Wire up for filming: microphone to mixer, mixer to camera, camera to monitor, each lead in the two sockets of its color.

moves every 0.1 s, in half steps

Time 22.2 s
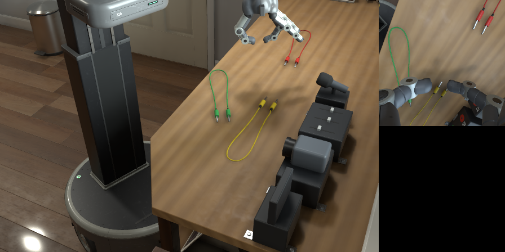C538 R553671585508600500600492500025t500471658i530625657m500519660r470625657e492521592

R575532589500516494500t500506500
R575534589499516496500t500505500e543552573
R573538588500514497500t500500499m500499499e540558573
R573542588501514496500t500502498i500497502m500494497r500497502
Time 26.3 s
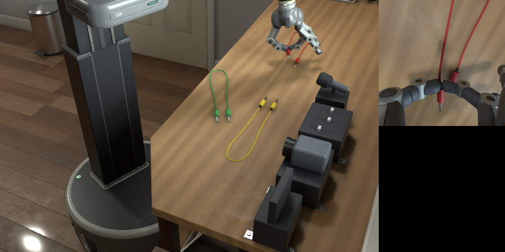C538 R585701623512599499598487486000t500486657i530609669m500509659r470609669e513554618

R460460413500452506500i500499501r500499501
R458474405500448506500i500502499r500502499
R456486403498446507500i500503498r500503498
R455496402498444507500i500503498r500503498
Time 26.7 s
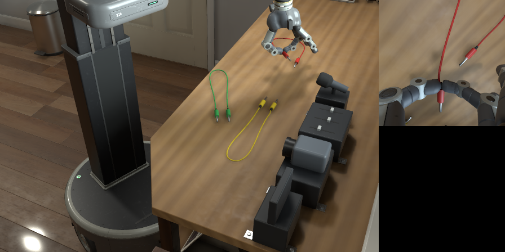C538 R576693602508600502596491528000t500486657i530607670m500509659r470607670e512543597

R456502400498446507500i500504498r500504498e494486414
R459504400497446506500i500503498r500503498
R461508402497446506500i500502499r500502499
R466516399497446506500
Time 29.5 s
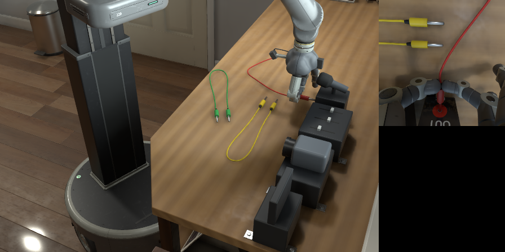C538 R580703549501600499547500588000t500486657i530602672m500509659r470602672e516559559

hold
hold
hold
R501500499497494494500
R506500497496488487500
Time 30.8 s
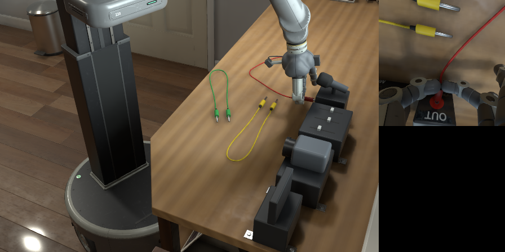C538 R583704547518598494532500595000t500486657i530604672m500509659r470604672e514556559

R540494484i500506497r500506497
Ri500505497m500496499r500505497
Ri500503498r500503498
R540492484
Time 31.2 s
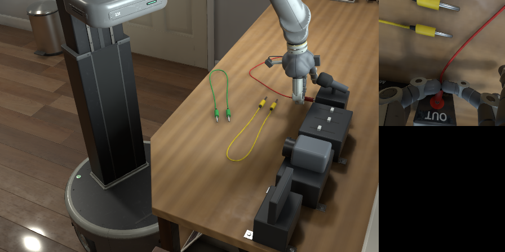C538 R583704547518598494532500595000t500486657i530610668m500509658r470610668e514556559

R538492485
R523494492
R506494500
R503496500
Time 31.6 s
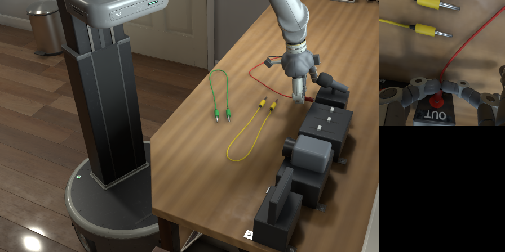C538 R583704547519598493532500595000t500486658i530611668m500509659r470611668e514555559

hold
R509498497m500495498
R516498496t500504498i500498501r500498501
R519496493i500497502m500494497r500497502
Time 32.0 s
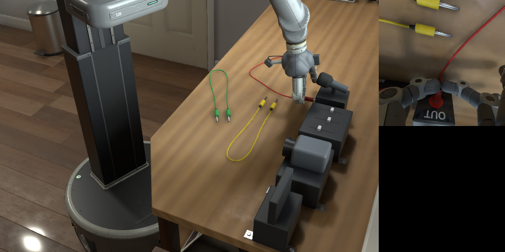C538 R583703547519598494531500595000t500485658i530610668m500508659r470610668e514555559

R523496492t500505497i500495503m500493497r500495503
R527496491t500506497i500495503r500495503
R530496488i500494503m500492496r500494503
R536494485i500494503m500491496r500494503
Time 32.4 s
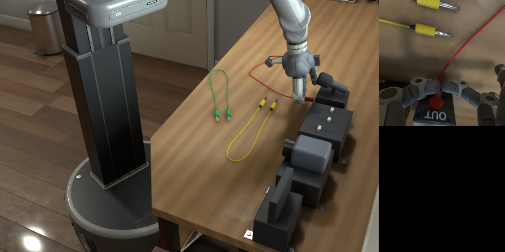C538 R583704547518598494532500595000t500486657i530604672m500509659r470604672e514556559

R538494482t500507496i500494503m500490495r500494503
Ri500494503r500494503
hold
Ri500496502r500496502
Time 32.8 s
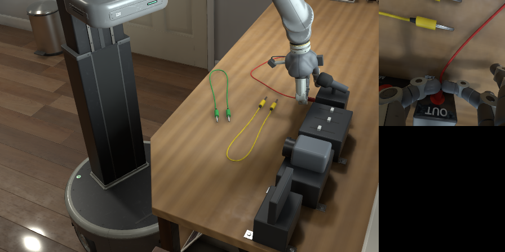C538 R586703546518598494532500595000t500486658i530598675m500509659r470598675e514557558

hold
R520498492
R510498496
R500500500
R494500503
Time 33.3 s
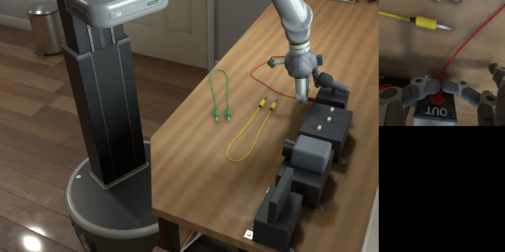C538 R585703546520598493531500595000t500486658i530596675m500509659r470596675e514556559

R491500506
hold
hold
hold
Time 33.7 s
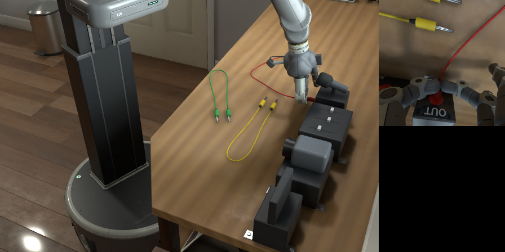C538 R585703546520598493531500595000t500486658i530596675m500508659r470596675e514555559

hold
R496502501t500507496i500502499m500492496r500502499
Rt500501498i500513493m500499499r500513493
R494502503t500496500i500522487m500508501r500522487
R489500505t500494500i500520487m500511501r500520487
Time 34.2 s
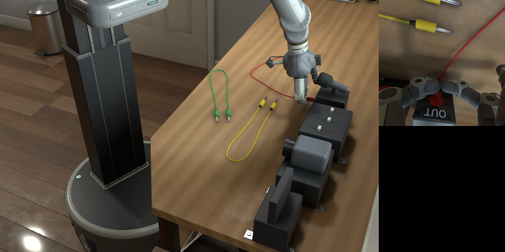C538 R584704547520598494531500595003t500484657i530611667m500511659r470611667e514555559

R481490510t500493501i500515489m500511502r500515489
R473480518t500496500i500511492m500506501r500511492
R467470535501502501500
R465462553500506503500
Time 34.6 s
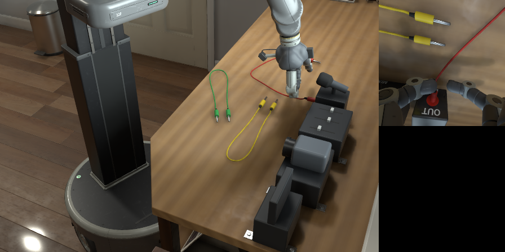C538 R578698552519598494532500595016t500480658i530624657m500519660r470624657e512549562

R476458576500508506500
R493458599501510507500
R515466605503512509500e504484576
R534476607504514510500e511502572
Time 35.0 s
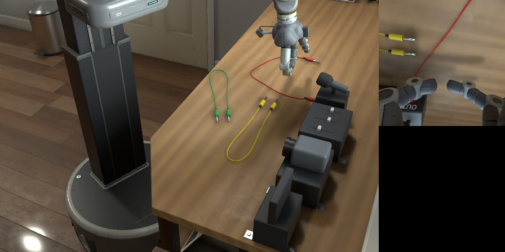C538 R578690574514599494540500592016t500479657i530625657m500519660r470625657e510541577

R545482607504514510500
R552486603504514510500
R556490601506514509500
R558494600504514507500
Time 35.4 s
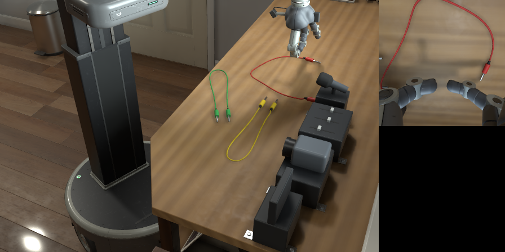C538 R590687597506600496550501587016t500479657i530625657m500519660r470625657e515547590

R559498599504512507500
R558504597506512506500
R551510584506512506500
R541516569504510504500
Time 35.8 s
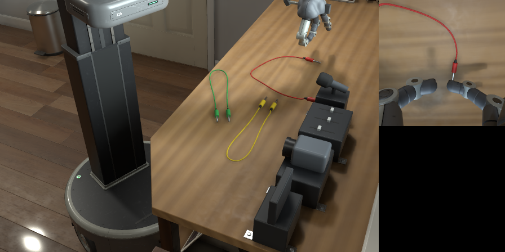C538 R601689617500600498558501582016t500479657i530625657m500519660r470625657e521561600

R529522550504506501500
R518524530503504500500
R508520514
R504514504
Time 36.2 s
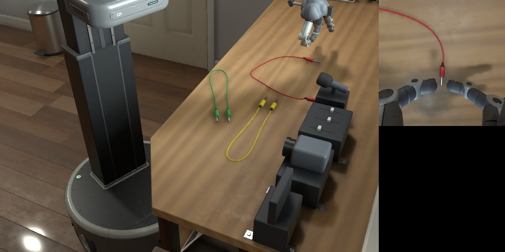C538 R605694623499600499560501580016t500479657i530625657m500519660r470625657e524571604

R501506501501500499500
hold
R499500499
hold
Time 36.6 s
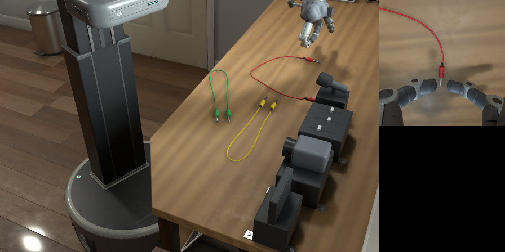C538 R605694623500600500560500580016t500479657i530625657m500519660r470625657e524572604

hold
hold
R496512501
R491528506
R489544508
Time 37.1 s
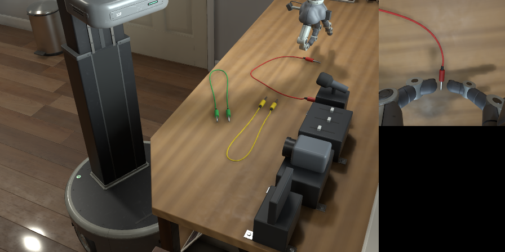C538 R604697623500600500560500580016t500479657i530625657m500519660r470625657e524573605

R490550510
R493550507
R497546503
R497536500
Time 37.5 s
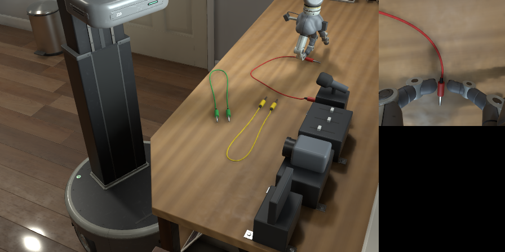C538 R602708625499600500560501580016t500479657i530625657m500519660r470625657e525580606

R497526500t500505500m500496500
R500514500m500495500
R500506500t500505500m500495500
R500502500t500504500m500495500
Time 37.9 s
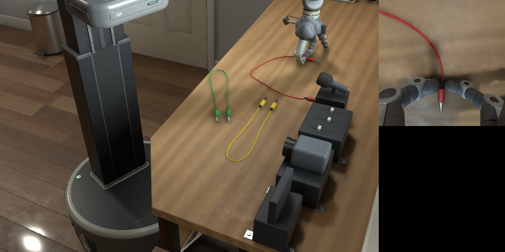C538 R602712625500600500560500580007t500484658i530625657m500514660r470625657e526583606

Rt500503500m500495500
Rt500499500m500498499
Rt500501498i500495504m500495497r500495504
Rt500504497i500493506m500492495r500493506
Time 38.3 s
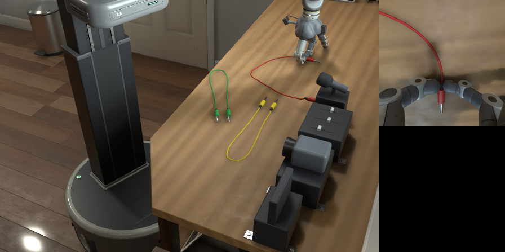C538 R602712625500600500560500580003t500485657i530623659m500511659r470623659e526583606

R499502499t500505497i500493506m500492495r500493506
Rt500506497i500492506m500491495r500492506
Ri500492506r500492506
R499500499i500492506m500491496r500492506
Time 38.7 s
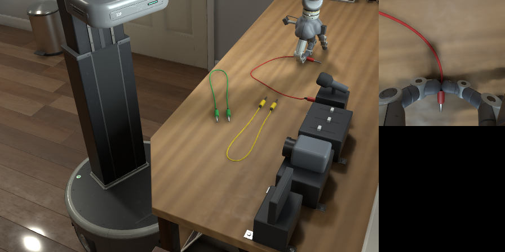C538 R602712625500600501560499580000t500486656i530618662m500510658r470618662e526583605

R497492497t500506498i500492506r500492506
R496480496i500492506r500492506
R493466490500500500500i500492505m500491495r500492505
R489452480i500492505m500492496r500492505
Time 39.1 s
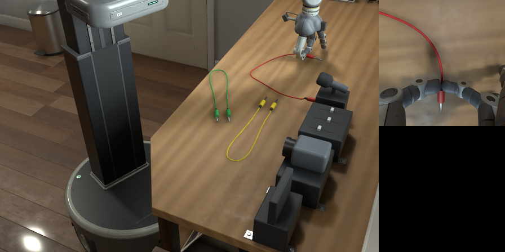C538 R601707623501600501560499580000t500487657i530608669m500510659r470609669e525578604

R477444461503498497500i500492505r500492505
R463444444507496496500i500492505r500492505
R448452420509496494500t500506497i500493504m500490495r500493504
R438462404511496495500e466414416
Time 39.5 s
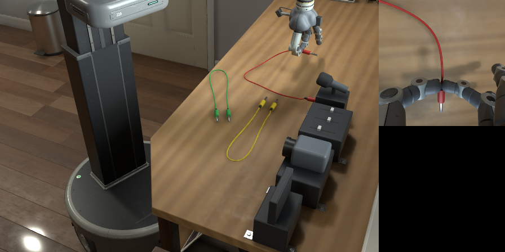C538 R594696612504600505558493581000t500487657i530601674m500510659r470601674e521559593

R432474398513494493500
R431484397513494493500i500498501r500498501
R432492396513494493500
R434498397513496493500
